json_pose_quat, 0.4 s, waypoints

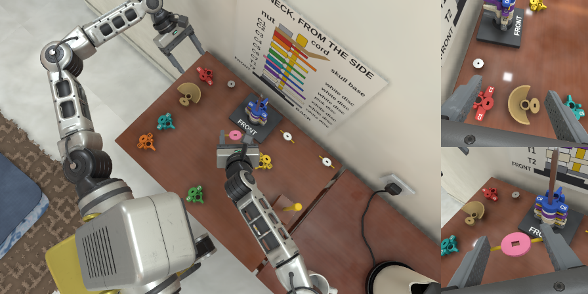R 430 122 216, 39 68 -62, 87 -49 0, 64. L 443 408 186, 18 -65 -73, -96 -27 0, 80. Base. Camera 263 -67 1117, 12 19 -97, 86 -52 0
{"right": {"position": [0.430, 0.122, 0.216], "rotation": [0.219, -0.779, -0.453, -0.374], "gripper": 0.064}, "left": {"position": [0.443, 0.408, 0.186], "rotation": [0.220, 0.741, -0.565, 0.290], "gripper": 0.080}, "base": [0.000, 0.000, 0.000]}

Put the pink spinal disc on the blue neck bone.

{"right": {"position": [0.500, 0.152, 0.266], "rotation": [0.126, -0.864, -0.266, -0.409], "gripper": 0.051}, "left": {"position": [0.443, 0.409, 0.186]}}
